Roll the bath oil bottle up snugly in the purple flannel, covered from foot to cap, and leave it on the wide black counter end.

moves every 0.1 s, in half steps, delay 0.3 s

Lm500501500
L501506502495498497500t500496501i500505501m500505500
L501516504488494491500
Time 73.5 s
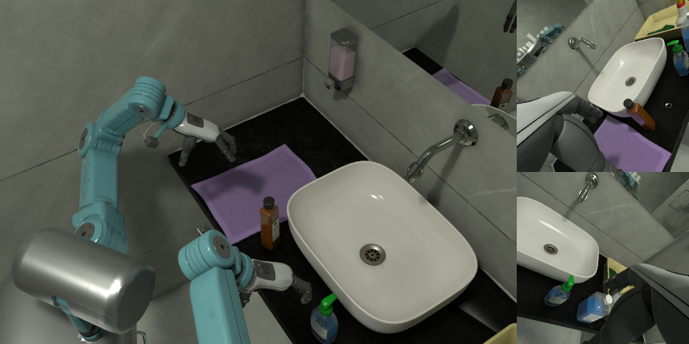C548 R497729371500600500599500514096t515488623i521606624m504606625e482692295 L459731464500600500401500486096t515512623i521394624m504394625e390735483

L503528507482488488500t500496501i500506501m500505500e457530492
L504536507477486482500t500496501i500503500m500501500e448538486
L504540507474486479500t500488502i500507501m500503500
L504540507472484479500t500497500i500501500m500503500
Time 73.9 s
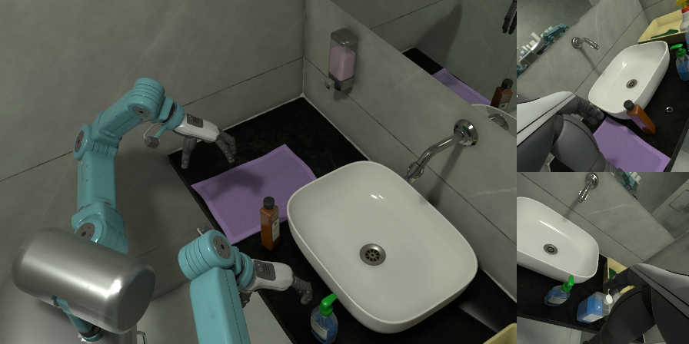C548 R497729371500600500599500514096t515488623i521606624m504606625e482692295 L460734464505600493402504481093t515508624i521400625m504399625e385738482

L504540507472484481500t500492501i500505501m500504500
L504542507474484481500t500481501i500513501m500508500
L504542507474484479500t500503499i500498499m500501500
L504540509474484479500m500498500
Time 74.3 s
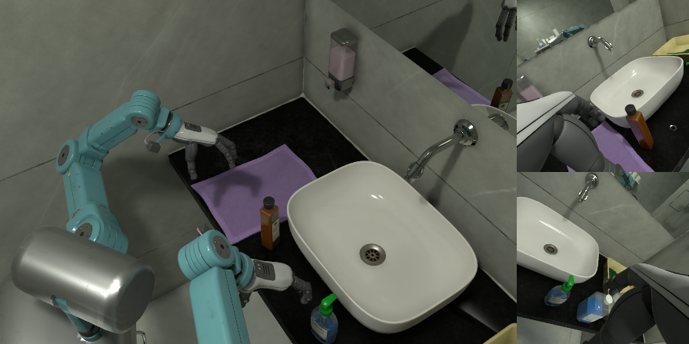C548 R497729370500600500599500514096t515488623i521606624m504606625e482692295 L462743465521594475406513469082t515501625i521405626m504402625e373747477

L504542509474486479500e454536460
L504544507472486479500
L505542505472484481500i500499500
L505542505474484481500
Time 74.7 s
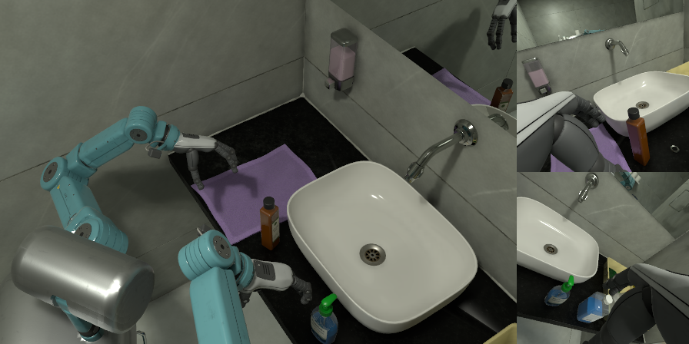C548 R497729371500600500599500514096t515488623i521606624m504606625e482692295 L463751466538584461413519455083t515502625i521404625m504403625e362756469

L504544507474484481500
L504544507474484479500
L505542505474484479500
L506542501474484481500
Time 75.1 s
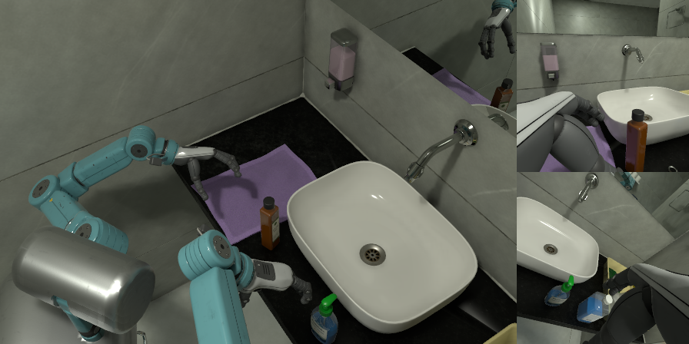C548 R497729370500600500599500514096t515488623i521606624m504606625e482692295 L465760467554568451422520441085t515503624i521403625m504403625e356765460

L508542502474484481500
L508542500474484481500
L508542500474484481500
L511542498474484481500e503544453
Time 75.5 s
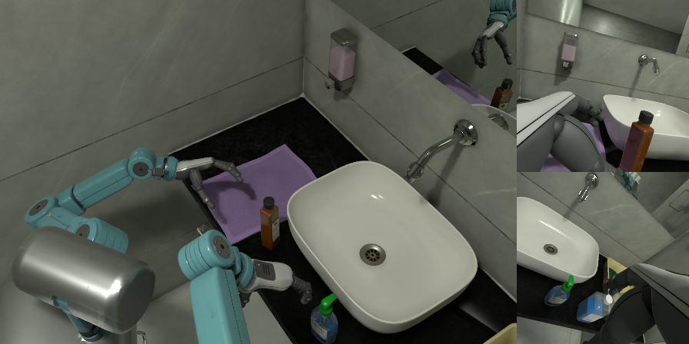C548 R497729370500600500599500514096t515488623i521606624m504606625e482692295 L467768468569548446432518429085t515503624i521403625m504403625e353774450

L512542495472484479500e507542452
L512542493472484479500e510544449
L514542491474486481500e517548446
L514540491476486482500
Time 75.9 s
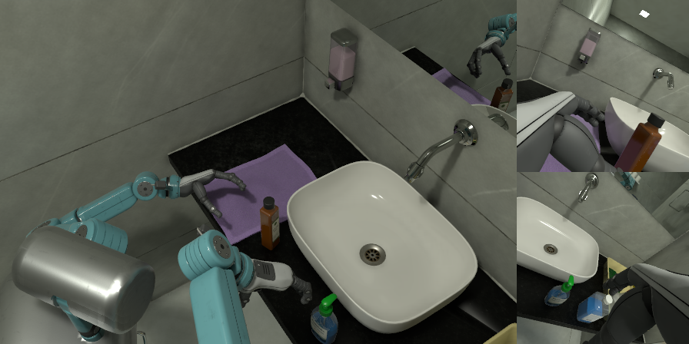C548 R497729371500600500599500514096t515488623i521606624m504606625e482692295 L470777467581526448444512418085t515503624i521403625m504403625e354784440

L512534491477486484500
L510528494482490488500
L507518496489494493500
hold
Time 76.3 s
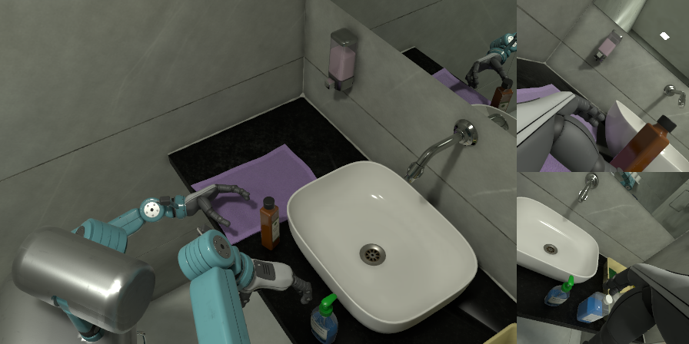C548 R497729371500600500599500514096t515488623i521606624m504606625e482692295 L473784466589505454454503411085t515503624i521403625m504403625e358794428

hold
L502500499500500500500t500499500i500501500m500501500
L519502488500494500500t500495500i500506500m500505500
L538500476500488500500t500495500e527524482
